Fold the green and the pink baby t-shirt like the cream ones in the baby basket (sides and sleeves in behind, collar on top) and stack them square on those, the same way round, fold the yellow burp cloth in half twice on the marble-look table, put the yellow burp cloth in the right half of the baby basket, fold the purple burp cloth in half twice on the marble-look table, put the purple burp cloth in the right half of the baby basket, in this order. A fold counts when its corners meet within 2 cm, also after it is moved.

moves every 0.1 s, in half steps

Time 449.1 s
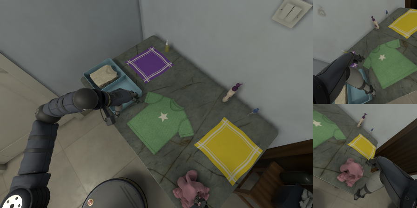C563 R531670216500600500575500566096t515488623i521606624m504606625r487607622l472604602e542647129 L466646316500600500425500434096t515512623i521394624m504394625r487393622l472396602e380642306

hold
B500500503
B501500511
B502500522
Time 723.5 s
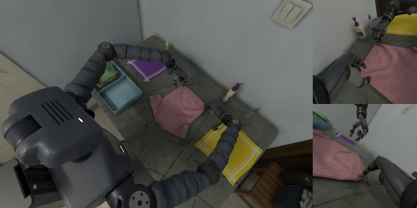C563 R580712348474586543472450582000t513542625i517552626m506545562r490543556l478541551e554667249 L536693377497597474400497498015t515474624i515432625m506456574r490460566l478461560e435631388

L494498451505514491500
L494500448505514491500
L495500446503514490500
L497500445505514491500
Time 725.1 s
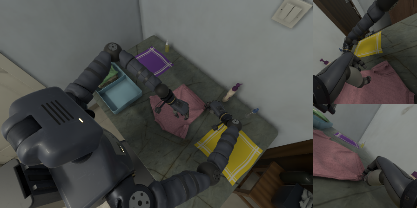C563 R580712348474586543472450582000t513542625i517552626m506545562r490543556l478541551e554667249 L535694321515598486410520540015t515474624i515432625m506456574r490460566l478461560e445628384

L500500466501504496500
L499500483501502498500
hold
hold
hold
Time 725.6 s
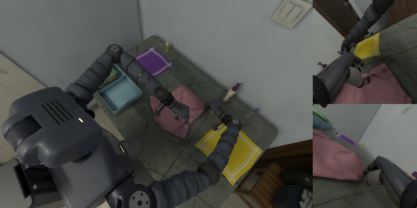C563 R580712348474586543472450582000t513542625i517552626m506545562r490543556l478541551e554667249 L535694318516598487411520541015t515474624i515432625m506456574r490460566l478461560e446630384

L498504496498502499500t500497499i500503499
L498506490498502496500t501485496i502515496m500500498r500499498l501499498
L496510483496502492500t500497499i500503499m499500500r500499500l501500500
L494516479496504489500t501485496i502514496m500500498r500500498l500500498
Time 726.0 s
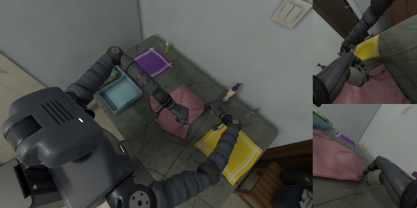C563 R580712348474586543472450582000t513542625i517552626m506545562r490543556l478541551e554667249 L535696315520597485413525542003t516466622i516440623m506456573r490459565l479461559e446634384

L494520476496504486500t499506502i498494502m500500501r500500501l500500501
L495522475496504486500t500495499i500505499m500500499r500500499l500500499
L495526475494504485500t499508503i498492503m500500502r500500501l500500501
L497526476494504485500t500506502m500500501
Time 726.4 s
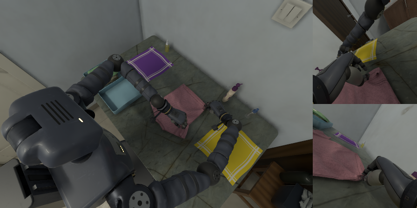C563 R580712348474586543472450582000t513542625i517552626m506545562r490543556l478541551e554667249 L534701309530593481418536544003t515466623i516439624m506456574r490460565l479461559e443647384

L498528480494504485500
L500528484494504485500
L503528487496504486500t500501500i500499500
L506528490498504490500
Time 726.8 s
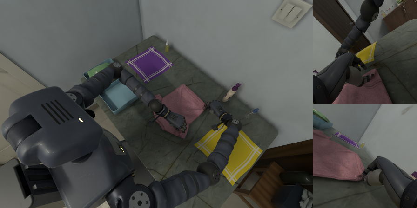C563 R580712348474586543472450582000t513542625i517552626m506545562r490543556l478541551e554667249 L535707306539589477423545545010t515471624i515436625m506456574r490460566l478461560e439660381

L508528491
L505524491498500499500
L505518494
L503512497
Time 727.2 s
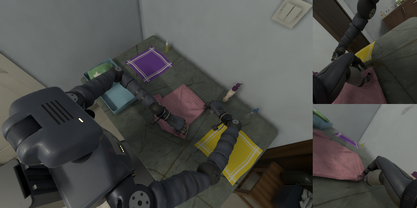C563 R580712348474586543472450582000t513542625i517552626m506545562r490543556l478541551e554667249 L536712304540588476424547545010t515471624i515436625m506456574r490460566l478461560e439665379

L501506498
hold
hold
L504498498
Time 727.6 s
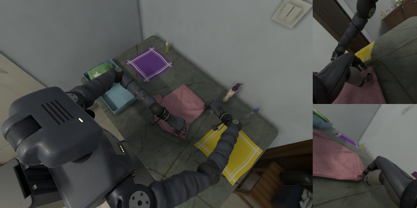C563 R580712348474586543472450582000t513542625i517552626m506545562r490543556l478541551e554667249 L536712304540588476424547545010t515471624i515436625m506456574r490460566l478461560e440666378

L505498497
L507500495501500498500
L507500495
L507498495
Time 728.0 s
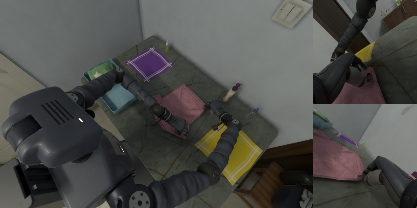C563 R580712348474586543472450582000t513542625i517552626m506545562r490543556l478541551e554667249 L538712303540588476424547545010t515471624i515436625m506456574r490460566l478461560e441666377

L508498496
L508500496
L505500497
L503500497
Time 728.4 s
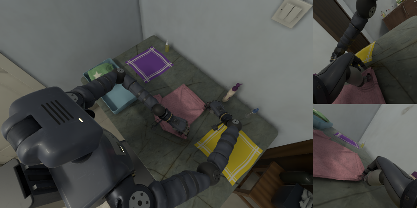C563 R580712348474586543472450582000t513542625i517552626m506545562r490543556l478541551e554667249 L539712302540588476424547545010t515471624i515436625m506456574r490460566l478461560e442666377

hold
hold
L501500498
L504500498
L507500495
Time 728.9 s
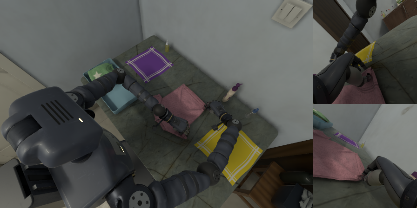C563 R580712348474586543472450582000t513542625i517552626m506545562r490543556l478541551e554667249 L540712302541588476424547545010t515471624i515436625m506456574r490460566l478461560e443666376

L508498494498500499500
L511498493
L512500495
L514500493500500497500
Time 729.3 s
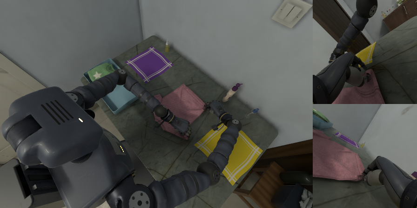C563 R580712348474586543472450582000t513542625i517552626m506545562r490543556l478541551e554667249 L543712301541588476425548545010t515471624i515436625m506456574r490460566l478461560e445667375

L512500492
L512500492498500499500
L514498493
L512498492
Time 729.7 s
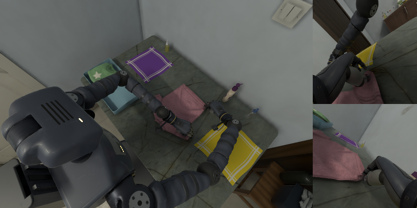C563 R580712348474586543472450582000t513542625i517552626m506545562r490543556l478541551e554667249 L546712299542587475425549545010t515471624i515436625m506456574r490460566l478461560e447668373

L512498492498500499500
L511500493
L510500495
L507500495
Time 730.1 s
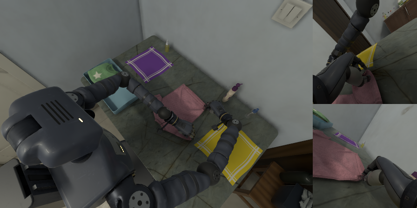C563 R580712348474586543472450582000t513542625i517552626m506545562r490543556l478541551e554667249 L548712297542587474425550544010t515471624i515436625m506456574r490460566l478461560e449668372

L505500497
hold
hold
hold
L500500500502500501500t500503500i500496500
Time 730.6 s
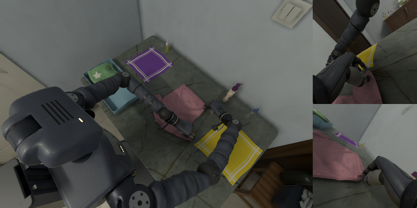C563 R580712348474586543472450582000t513542625i517552626m506545562r490543556l478541551e554667249 L548712297542587474425550544010t515471624i515436625m506456574r490460566l478461560e450668371

L501500498503500505500
L504500498507500511500t500503500
L505500497508500515500
L505500497510498516500e539446497
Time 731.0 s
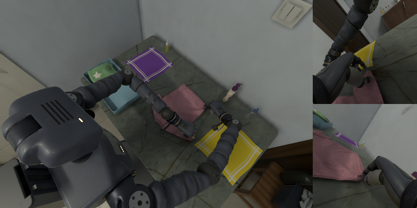C563 R580712348474586543472450582000t513542625i517552626m506545562r490543556l478541551e554667249 L549712297535591479421541547015t515474624i515432625m506456574r490460566l478461560e455662371

L505502497511498517500
L507502498512498520500
L507502498513498522500
L507500498512498520500
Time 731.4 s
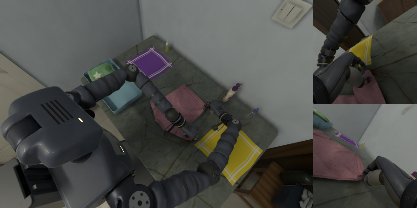C563 R580712348474586543472450582000t513542625i517552626m506545562r490543556l478541551e554667249 L550713297521597488416524548015t515474624i515432625m506456574r490460566l478461560e464649369

L507500498512498520500
L505502497511500517500
L505502497508500515500
L504500498508498512500
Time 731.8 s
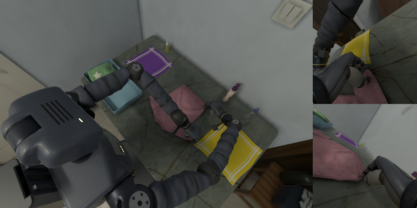C563 R580712348474586543472450582000t513542625i517552626m506545562r490543556l478541551e554667249 L551714296508600496413509549015t515474624i515432625m506456574r490460566l478461560e472639363

L503498497506498508500
L501500498502500504500
hold
hold
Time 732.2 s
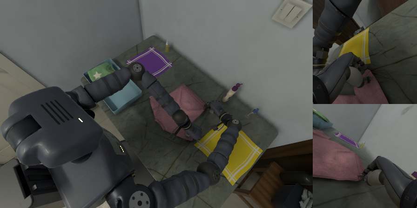C563 R580712348474586543472450582000t513542625i517552626m506545562r490543556l478541551e554667249 L551714296505600497413506549015t515474624i515432625m506456574r490460566l478461560e474637361

hold
L498502499
L498506499
L500508500
L502508501
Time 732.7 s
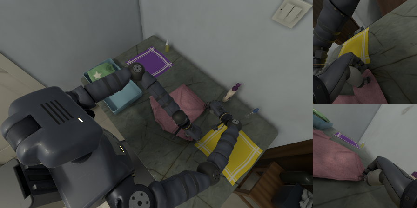C563 R580712348474586543472450582000t513542625i517552626m506545562r490543556l478541551e554667249 L551714296505600497413506549015t515475624i515432625m506456574r490460566l478461560e474638361

L500508500
hold
hold
hold
hold
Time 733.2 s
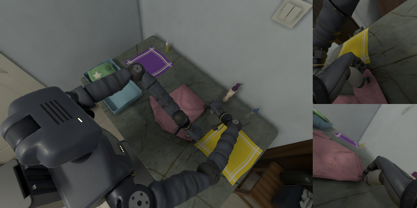C563 R579712348474586543472450582000t513542625i517552626m506545562r490543556l478541551e554667249 L551714296505600497413506549015t515475624i515432625m506456574r490460566l478461560e474638361

L500508503503500503500t500495500i500505500
L499508502505500507500
L499508502504500508500t500495500i500505500
L497506503t500496500i500505500
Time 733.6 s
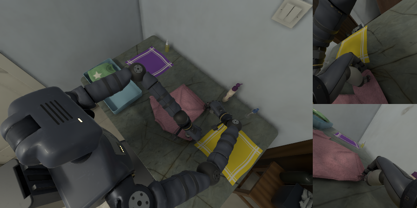C563 R579712348474586543472450582000t513542625i517552626m506545562r490543556l478541551e554667249 L550715296500600500413500549008t515470624i515437626m506456574r490460566l478461560e475637360

L496506505t500496500i500505500
L495506503t500496500i500505500
L496506502t500496500i501506500
L496506502t500496500i501506500
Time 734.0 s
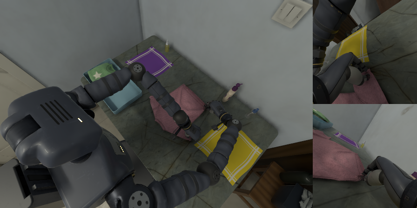C563 R579712348474586543472450582000t513542625i517552626m506545562r490543556l478541551e554667249 L550715297500600500413501549001t515466624i516443626m506456574r490460566l478461560e475636360

L497508503t500496500i501506500
L496508505t501496500i501506499
L495508503t501496500i501507498
L496506502t500496500i501506498
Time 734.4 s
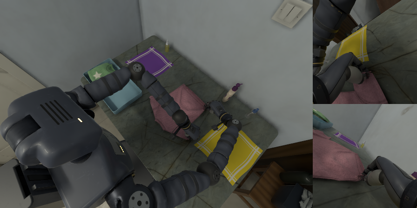C563 R579712348474586543472450582000t513542625i517552626m506545562r490543556l478541551e554667249 L549715297501600500413501549000t515462624i517447626m506456574r490460566l478461560e474637361

L496506502t500496500i500503499
L497508503t502486495i503516494m500500499r500500499l501500499
Lt504471486i506532483m500500497r500500497l501500497
Lt506460476i508543471
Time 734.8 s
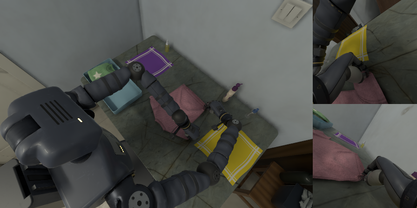C563 R579712348474586543472450582000t513542625i517552626m506545562r490543556l478541551e554667249 L548715298501600500413501549000t514459624i519449626m506456572r490460564l479461558e474637361

Lt506462477m500500497r500500497l501500497
Li508541472m500500497r500500497l501500497
Lm500500497
Lm500500497r500500497l500500498
Lm500500497l500500498
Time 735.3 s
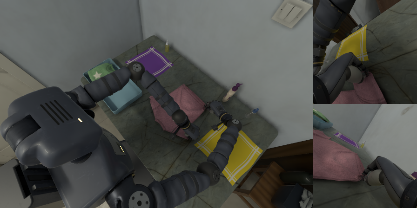C563 R579712348474586543472450582000t513542625i517552626m506545562r490543556l478541551e554667249 L548715297501600500413501549000t514459623i517449626m506456568r490460560l479461554e474637361

Lm500500497r500499497
Lm500500497l500499498
Lm500500497
Lm500499498r499499499
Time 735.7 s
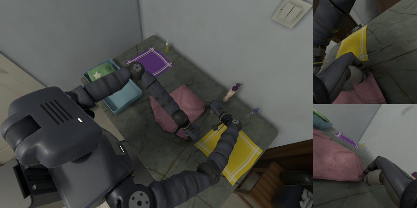C563 R579712348474586543472450582000t513542625i517552626m506545562r490543556l478541551e554667249 L548715297501600500413501549000t514459623i517449626m506456564r490459557l479460552e474637361

Lm500499498r499499499l500499499
hold
Lr500499499l500499499
hold
Lr500499499l500499500
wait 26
R500498500498500499500 L499500502
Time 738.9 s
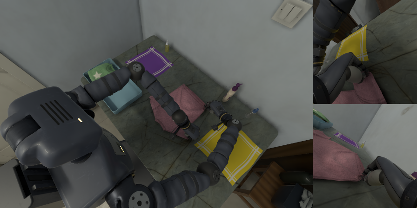C563 R579712348474586543472450582000t513542625i517552626m506545562r490543556l478541551e554667249 L548715297501600500413501549000t514459623i517449626m506455563r490457556l478458551e474637361

R499496502 L496492505
R500494503496502499500 L495482506500500497500
R497492503493502496500 L492472509498500496500
R496490505493502496500 L490466512498502496500
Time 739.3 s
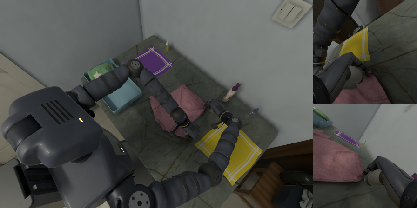C563 R579711349476588540471454584000t513542624i517553626m506545562r490543556l478541551e555665248 L547710299502600499413503549000t513459623i517449626m506455563r490457556l478458551e472635364

R496490505493502496500 L488464514498502496500
R496490507491502495500 L486464514495500496500
R496490507491502495500 L485464518495500496500
R494488508493500496500 L482466521498502496500
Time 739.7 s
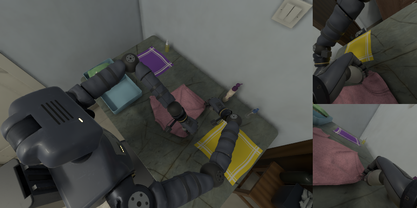C563 R579709350479591535471460587000t513542624i517553626m506545562r490543556l478541551e557663248 L544703303506600497413507549000t513458623i517449625m506455563r490457556l478458551e467631369

R494490508493500496500i509457471 L480468520498502496500e472474524
R494490510494502495500e507482504 L479472522498500496500
R494492510493502496500 L479474524497500497500
R494490510493502496500 L478474526497502497500
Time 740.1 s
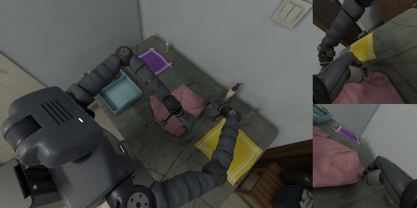C563 R577707352482594530471466589000t513542624i517553626m506545562r490543556l478541551e558659249 L540696308509599495414510550000t513458623i517449625m506455563r490457556l478458551e461625374

R491496511491502495500 L474480528497502497500
R494494513491502495500 L476480529498500496500
R493494512493500496500 L474484528498500496500
R493496512493500496500 L473488529497502497500
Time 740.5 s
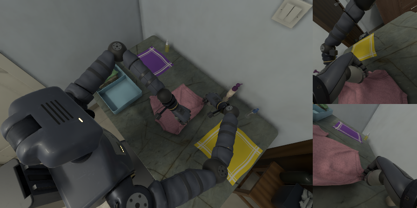C563 R576706354485596524471473592000t512543624i517553626m506545562r490543556l478541551e558656251 L534692314512599493415514550000t513458623i517449625m506455563r490457556l478458551e452623380

R493496512493502496500 L473492532497502497500
R493498512491502495500 L473496532497500495500
R493498512491502495500 L471498531
R493498512492502494500 L470498532497502497500
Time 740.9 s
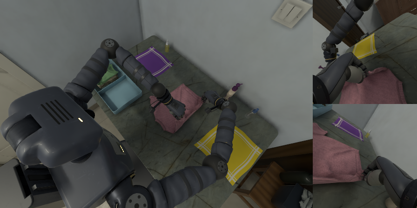C563 R575705357489598518471480594000t512543624i517553626m506545562r490543556l478541551e558653255 L528691321515599491415517551000t513458623i517449625m506455563r490457556l478458551e442623385

R493500512493502496500 L473500532498502496500
R493502512493502496500 L473508532498502496500
R494502513491502495500 L471514531495500496500
R493502512491500495500 L473516529495500496500e461506512
